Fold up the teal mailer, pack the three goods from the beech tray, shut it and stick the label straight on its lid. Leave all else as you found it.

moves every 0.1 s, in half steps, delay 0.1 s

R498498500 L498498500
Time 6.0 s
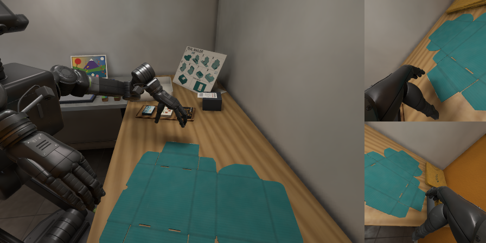C531 R445588322500600500597500475096t515488623i521606624m504606625r487607622l472604602e384563262 L489612429500600500403500525096t515512623i521394624m504394625r487393622l472396602e434603496

B496500506
B488498521
B477496539
B468495554
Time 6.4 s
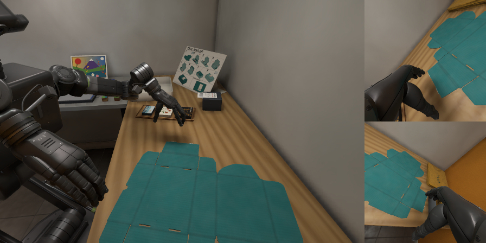C531 R446588327499600500598501480096t515488623i521606624m504606625r487607622l472604602e387563264 L483613436499600500402499520096t515512623i521394624m504394625r487393622l472396602e424603501

B464495559
B467495555
B475496542
B487498522
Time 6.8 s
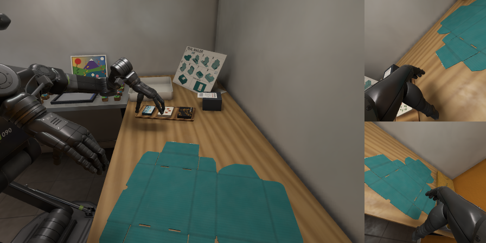C531 R439587344500600500600500495096t515488623i521606624m504606625r487607622l472604602e393563272 L459612457500600500400500505096t515512623i521394624m504394625r487393622l472396602e393603512

hold
hold
hold
hold
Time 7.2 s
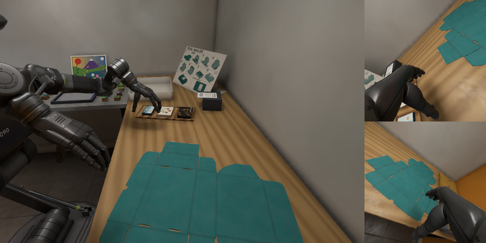C531 R441588344499600500600501496096t515488623i521606624m504606625r487607622l472604602e394563273 L460613458500600500400500504096t515512623i521394624m504394625r487393622l472396602e391603512

hold
hold
hold
hold
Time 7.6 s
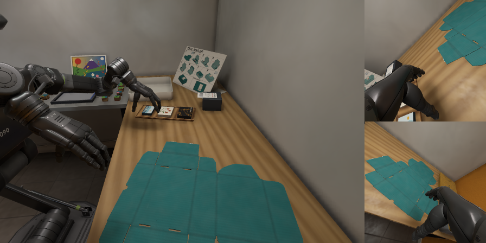C531 R440588344500600500600500496096t515488623i521606624m504606625r487607622l472604602e393563273 L459612458500600500400500504096t515512623i521394624m504394625r487393622l472396602e391603512

hold
Ri499500500m500490500r500497501
Ri497500500m500466493r500476499l501488505
Ri495500500m501445471r501442481l504457504
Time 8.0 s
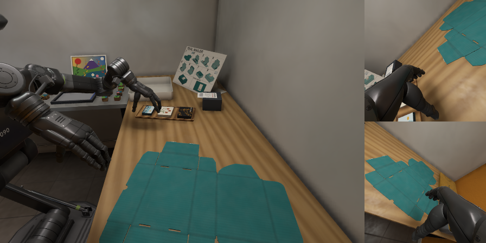C531 R440588344500600500600500496096t515488623i520606624m504593625r487600623l472602604e393563273 L459612458500600500400500504096t515512623i521394624m504394625r487393622l472396602e391603512

Ri495500500m502450457r502440455l507437481
Rm502472461r503461449l506449456
Rm501492479r502489464l503477458
Rm501497492l500498474
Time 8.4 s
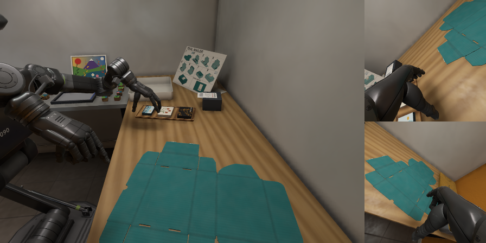C531 R440588344500600500600500496072t515488623i515605624m506544580r490540572l479537569e393563273 L459612458500600500400500504096t515512623i521394624m504394625r487393622l472396602e391603512

Rm500500495r500500495l500501494
Rm500500496l501500498
Rl501500498
hold
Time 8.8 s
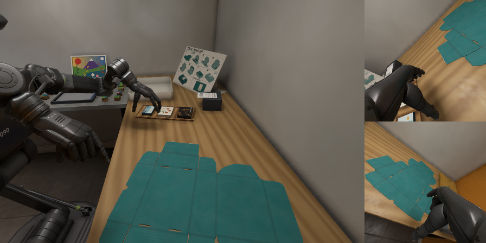C531 R440588344500600500600500496072t515488623i515605624m506544575r490540567l479539561e393563273 L459612458500600500400500504096t515512623i521394624m504394625r487393622l472396602e391603512

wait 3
Li501500500r500516501l500505502
Li502500500m501500500r500543492l502529507
Li502500500m502500500r502562465l506558491
Lr503549448l507559463
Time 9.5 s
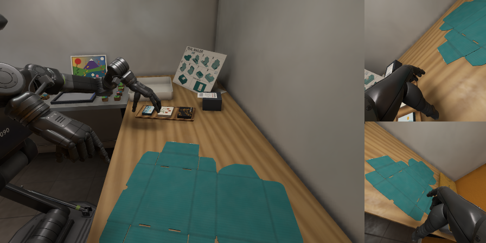C531 R440588344500600500600500496072t515488623i515605624m506544575r490540567l479539560e393563273 L459612458500600500400500504096t515512623i522395624m504394625r487424619l473414608e391603512

Ll505534455
Li501500500r501504479l501507468
Ll500499487
Lr500499495l500500494
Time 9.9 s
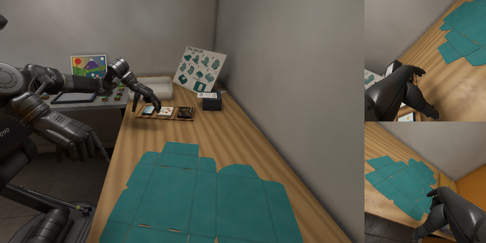C531 R440588344500600500600500496072t515488623i515605624m506544575r490540567l479539560e393563273 L459612458500600500400500504096t515512623i524395624m506394625r490461570l478461564e391603512

hold
Lr500500498
hold
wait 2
L502500496500502502500
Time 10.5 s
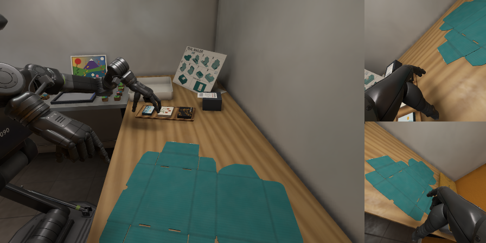C531 R440588344500600500600500496072t515488623i515605624m506544575r490540567l479539560e393563273 L459612458500600500400500504096t515512623i524395624m506394625r490460567l478461559e391603512

L510504490498504504500
L518512480496506506500e518500488
L526518472494508510500e526498482
L534522466492510512500e534496476
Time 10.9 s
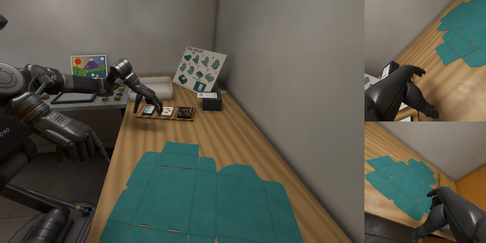C531 R440588344500600500600500496072t515488623i515605624m506544575r490540567l479539560e393563273 L462615455495600498400495508096t515512623i524395624m506394625r490460567l478461559e395603510

L539524455490512514500e540496469
L545528449490514516500e545492463
L549530441492516518500e551486455
L551530437494516516500e555482451
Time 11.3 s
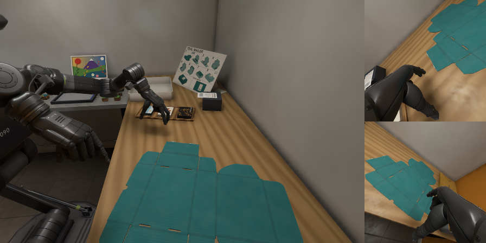C531 R440588344500600500600500496072t515488623i515605624m506544575r490540567l479539560e393563273 L471621445483598493403484518096t515512623i524395624m506394625r490460567l478461559e404602502

L553530433494514516500e557476447
L553528435496514514500e555470445
L557522437498512512500e555462439
L557518443500510510500e553458437
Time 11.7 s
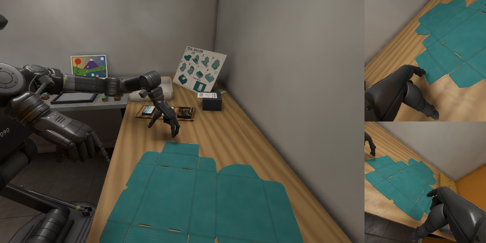C531 R440588344500600500600500496072t515488623i515605624m506544575r490540567l479539560e393563273 L482627431471595493408474528096t515512623i524395624m506394625r490460567l478461559e415595491

L557512451502508506500e549452435
L559506457504506504500e543448435
L560498465504504500500e539444435
L558494475506500496500e533448438
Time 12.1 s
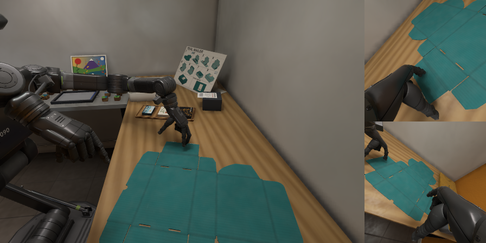C531 R440588344500600500600500496072t515488623i515605624m506544575r490540567l479539560e393563273 L494629422466594496410469532096t515512623i524395624m506394625r490460567l478461559e425585477

L558482485508498492500e525446440
L556474491508496490500e521448442
L554466497508494488500e515452446
L550462503506494486500e511458454
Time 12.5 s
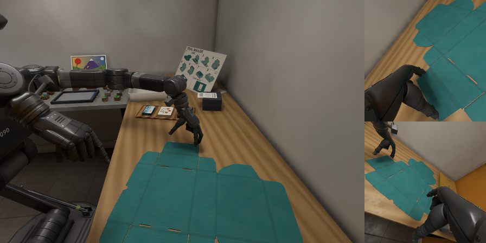C531 R440588344500600500600500496072t515488623i515605624m506544575r490540567l479539560e393563273 L506625420472596501408473528096t515512623i524395624m506394625r490460567l478461559e429575466

L544460507506494486500e507462460
L534464510506494488500e508470466
L526468508506496490500e504478472
L518476506504498492500e502484480
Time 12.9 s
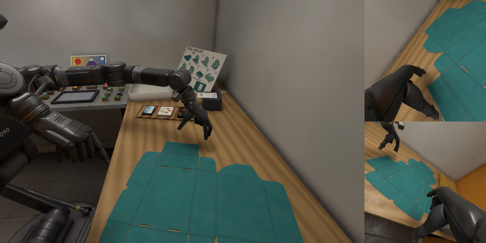C531 R440588344500600500600500496072t515488623i515605624m506544575r490540567l479539560e393563273 L514618422479598504405479524096t515512623i524395624m506394625r490460567l478461559e430568459

L508484504
hold
hold
hold
hold
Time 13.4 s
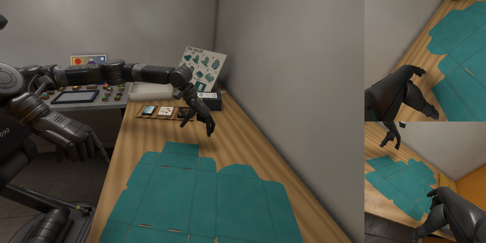C531 R440588344500600500600500496072t515488623i515605624m506544575r490540567l479539560e393563273 L516616422481598505405481523096t515512623i524395624m506394625r490460567l478461559e430567458

hold
hold
L494496502
hold
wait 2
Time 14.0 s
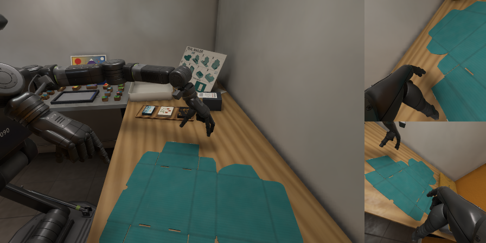C531 R440588344500600500600500496072t515488623i515605624m506544575r490540567l479539560e393563273 L515616422481598505405481523096t515512623i524395624m506394625r490460567l478461559e430567459

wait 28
R528516480496496502500t500505502i500489502 L498508502t500495501i500509501m500506500
R559534457492494504500t500511501i500484500 L498518502t500489501i500514501m500511500
R579546443488494506500t500511501 L498526500t500489501i500514501m500512500
R579544443488492506500t500511500i500495500 L498526498t500489500i500504500m500511500
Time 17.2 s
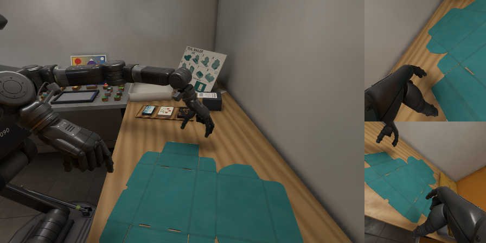C531 R450594337497600495600503499055t515497624i515590624m506544575r490540567l479539560e392567271 L516619422481598505405481523082t515503624i524408626m506404625r490460567l478461559e430568459

R577544445488492506500t500504500i500499500 L498526500t500495500i500503500m500505500
R575544445488492506500t500504499 L498524502t500498500i499500500m500501500
R575544447488492506500t500504500i500495499m500500499r500501499l500501499 L498522502t500492501i500505500m500503500r500499498
R577544447488492504500t500501500i500500499e516510512 L496522502t500498500i500501500m500502500r500500499
